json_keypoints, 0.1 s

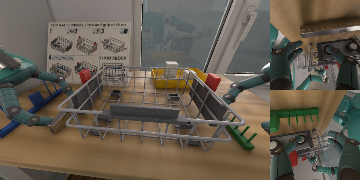R 275 -291 83, -1 66 -75, -95 24 22, 75, tips 0 -48 146, 12 43 146, -12 44 146. L 436 106 68, -19 -58 -79, 86 -48 15, 69, tips 0 44 146, 12 -42 147, -12 -42 147. Base. Head -16 31. Camera 194 -25 230, 82 -24 -51, -28 -96 0
{"right": {"points": [276.8, -370.0, 173.5, 320.0, -302.0, 72.8, 230.3, -279.6, 94.1], "thumb": [0.0, -48.4, 145.9], "index": [11.5, 43.4, 146.3], "middle": [-11.5, 43.7, 146.4]}, "left": {"points": [458.4, 175.7, 162.4, 474.7, 84.2, 74.3, 397.4, 127.1, 60.8], "thumb": [0.0, 44.4, 146.1], "index": [11.5, -42.0, 146.7], "middle": [-11.5, -42.3, 146.5]}, "base": [0.0, 0.0, 0.000], "head": [-0.285, 0.540]}

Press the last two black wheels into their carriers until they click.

{"right": {"points": [275.8, -374.0, 172.7, 316.8, -303.5, 73.4, 229.5, -284.0, 93.6], "thumb": [0.0, -45.5, 145.4], "index": [11.5, 43.8, 146.3], "middle": [-11.5, 44.1, 146.4]}, "left": {"points": [459.8, 177.1, 161.1, 472.6, 85.6, 73.0, 398.0, 129.2, 60.1], "thumb": [0.0, 42.7, 145.2], "index": [11.5, -41.6, 146.7], "middle": [-11.5, -41.8, 146.5]}, "base": [0.0, 0.1, 0.000]}
